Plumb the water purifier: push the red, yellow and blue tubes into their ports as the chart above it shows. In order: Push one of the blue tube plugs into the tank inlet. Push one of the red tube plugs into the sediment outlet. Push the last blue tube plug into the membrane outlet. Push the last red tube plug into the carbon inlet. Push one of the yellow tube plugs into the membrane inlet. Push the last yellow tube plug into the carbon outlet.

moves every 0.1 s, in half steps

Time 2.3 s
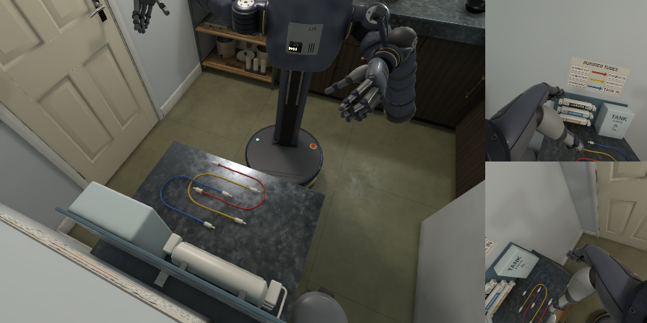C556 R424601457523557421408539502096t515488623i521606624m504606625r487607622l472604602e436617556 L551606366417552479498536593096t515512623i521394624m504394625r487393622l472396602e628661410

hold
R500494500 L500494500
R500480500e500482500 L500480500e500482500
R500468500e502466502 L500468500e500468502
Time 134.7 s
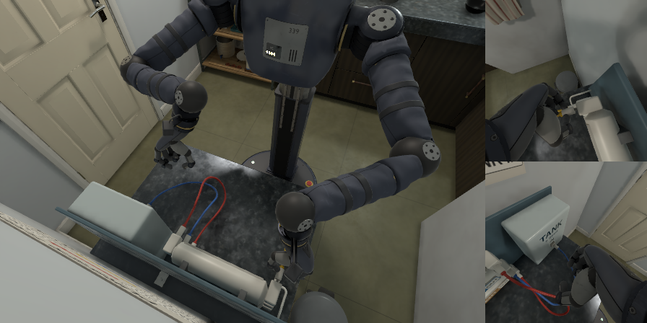C556 R449649346518591462405526516020t517522606i517571608m506544574r490540566l478540559e414620417 L515664281446583488417450526002t516466606i519443608m506455563r490456556l478458551e589618331

hold
hold
hold
hold
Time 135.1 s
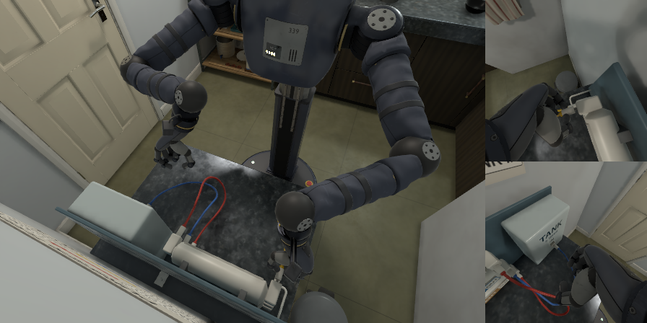C556 R449649346518591462405526516020t517522606i517571608m506544574r490540566l478540559e414620417 L514664281446583488417450526001t516465606i518443608m506455563r490456556l478458551e589618331

L497502492502494498500
L495502488506490498500
L493500484508488497500
L491500481506486498500
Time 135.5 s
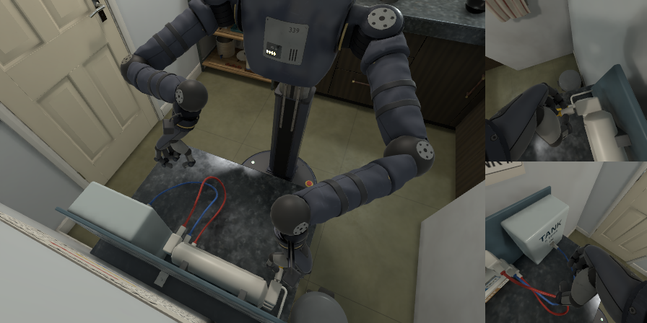C556 R449648347518591462405526516020t517522606i517571608m506544574r490540566l478540559e414620417 L514663281449585487414451518001t515464605i518442608m506455563r490456556l478458551e586618330

L490500477506486498500
L488500475506488498500
L486500475
L486500475
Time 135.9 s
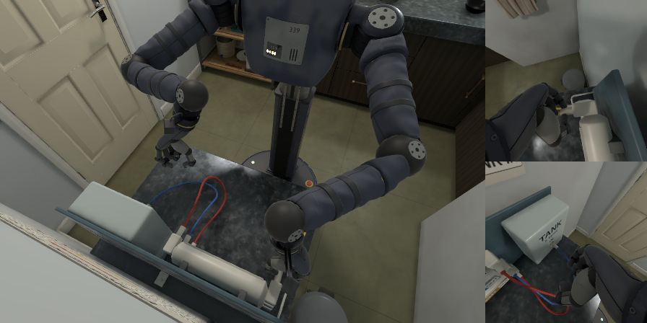C556 R450648347518591462405525516020t517522606i517571608m506544574r490540566l478540559e414620417 L513663279451586486413452510000t513463605i518441608m506455563r490456556l478458551e581617330

R496504494 L484500477
L484498475e482486495
hold
hold
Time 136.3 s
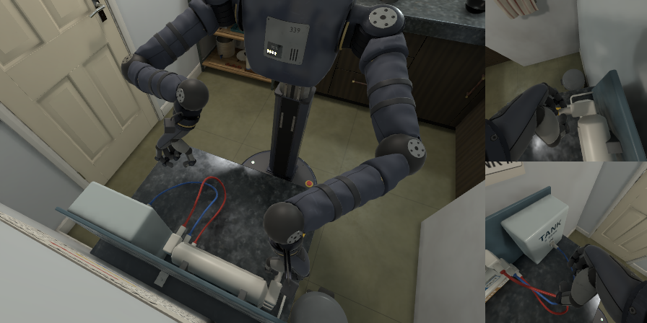C556 R450648347518591462405525516020t517522606i517571608m506544574r490540566l478540559e414620417 L513663279451586486413452510000t511462604i518440607m506455563r490456556l478458551e580616330

L491500483496506502500
L495502488492514505500t510477483i507529478
L497502490492518505500
R500504494 L501502492492518503500
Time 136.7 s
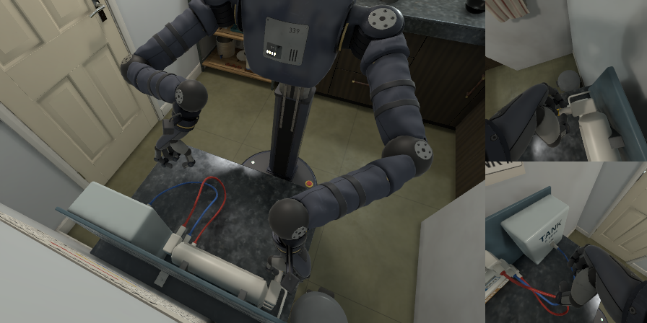C556 R449648347518591462405525516020t517522606i517571608m506544574r490540566l478540559e414620417 L513663279448584487415451521000t512463604i518441607m506455563r490456556l478458551e584617330

L499502492494512502500
R498502496 L499502492
hold
hold
L502502498496508502500
